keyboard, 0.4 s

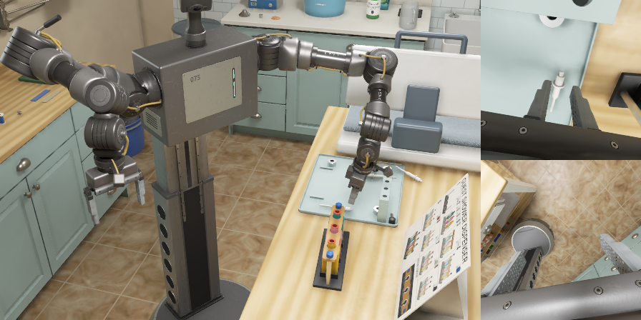R -314 823 1102, 0 100 0, -80 0 -60, 110. L 354 1159 1585, -15 99 7, -40 0 -92, 29. Base. Camera 1230, -1 53 85, 100 3 0

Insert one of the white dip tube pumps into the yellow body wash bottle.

L> a2 f15 w2
